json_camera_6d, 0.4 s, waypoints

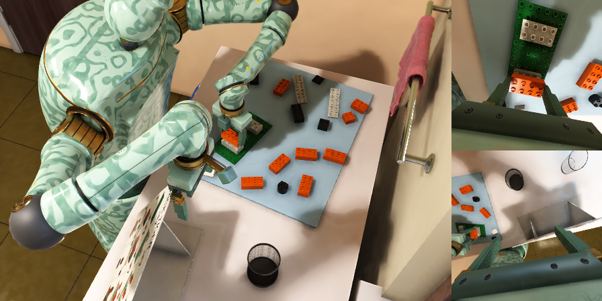R -62 81 945, 2 58 82, -38 76 -53, 110. L 20 -45 1396, 2 58 82, 76 52 -38, 63. Base. Camera 1868, -2 -58 -82
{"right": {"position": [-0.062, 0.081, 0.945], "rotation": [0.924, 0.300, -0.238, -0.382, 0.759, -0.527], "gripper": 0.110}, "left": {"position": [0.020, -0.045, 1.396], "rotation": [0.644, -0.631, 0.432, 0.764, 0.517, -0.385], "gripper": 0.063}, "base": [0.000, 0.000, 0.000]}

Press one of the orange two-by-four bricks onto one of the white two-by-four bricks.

{"right": {"position": [-0.062, 0.081, 0.945], "rotation": [0.924, 0.300, -0.238, -0.382, 0.759, -0.527], "gripper": 0.110}, "left": {"position": [0.019, -0.042, 1.401], "rotation": [0.644, -0.631, 0.432, 0.765, 0.517, -0.385], "gripper": 0.053}, "base": [0.000, 0.000, 0.000]}
